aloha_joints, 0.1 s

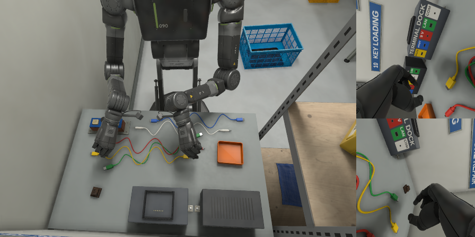R joints 16 15 -14 108 -20 -73 -2, 523 -300 91, 24 -57 -78, 97 14 19, 13, tips 15 27 124, 15 67 125, 6 43 74, -10 40 66, -22 39 60. L joints 33 5 -49 93 -28 -89 21, 535 86 90, 27 57 -77, -96 20 -20, 14, tips 15 -27 124, 15 -67 126, 6 -44 75, -10 -40 66, -22 -39 60. Torso joints 375. Base. Camera 802 29 901, -46 -2 -89, 0 100 -3
[0.584, 0.082, -0.854, 1.625, -0.489, -1.561, 0.375, 0.14, 0.015, -0.027, 0.124, 0.015, -0.067, 0.126, 0.006, -0.044, 0.075, -0.010, -0.040, 0.066, -0.022, -0.039, 0.060, 0.272, 0.268, -0.249, 1.886, -0.340, -1.282, -0.032, 0.14, 0.015, 0.027, 0.124, 0.015, 0.067, 0.125, 0.006, 0.043, 0.074, -0.010, 0.040, 0.066, -0.022, 0.039, 0.060, 0.375, 0.000, 0.000, 0.000]

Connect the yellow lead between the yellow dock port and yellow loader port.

[0.637, -0.054, -0.905, 1.376, -0.505, -1.637, 0.448, 0.14, 0.015, -0.027, 0.124, 0.015, -0.067, 0.126, 0.006, -0.044, 0.075, -0.010, -0.040, 0.067, -0.021, -0.039, 0.060, 0.279, 0.273, -0.227, 1.769, -0.404, -1.324, -0.010, 0.14, 0.015, 0.027, 0.124, 0.015, 0.067, 0.126, 0.006, 0.043, 0.074, -0.010, 0.040, 0.067, -0.021, 0.038, 0.059, 0.376, 0.000, 0.000, 0.000]
